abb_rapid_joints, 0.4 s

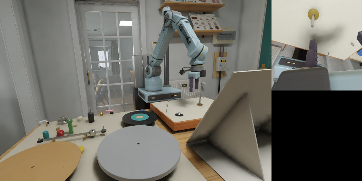R joints -19 29 -9 114 -4 43 -42, 504 93 155, 1 0 -100, 59 -81 0, 72. Torso joints 592. Base. Camera 1113 -374 287, -96 19 -19, 20 98 -5
MoveAbsJ [-19.3,28.6,-9.5,114.5,-3.9,43.1,-42.3], vmax, fine, tool0;
g_MoveTo 72.0;
Set_torso [591.5];
Set_base [0.0,0.0,0.0];

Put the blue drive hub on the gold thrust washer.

MoveAbsJ [-15.5,29.2,-13.4,118.5,1.7,38.5,-34.7], vmax, fine, tool0;
